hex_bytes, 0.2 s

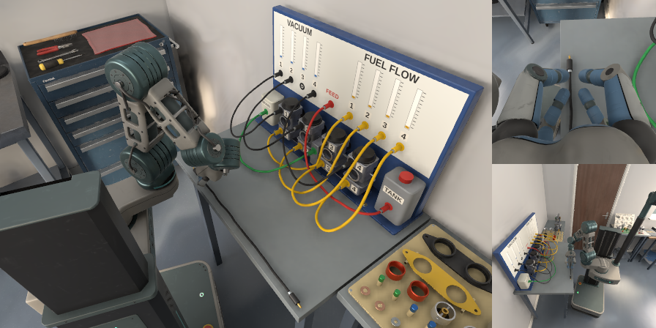R -180 718 737, -37 72 59, 87 50 -7, 29, tips 0 -24 158, 24 0 158, 0 24 158, -24 0 157. Base. Camera 800, -5 70 72, 100 7 0

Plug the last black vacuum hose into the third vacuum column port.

76E80286284C83C7BCD1C800800800800800800800800800800800800800800800
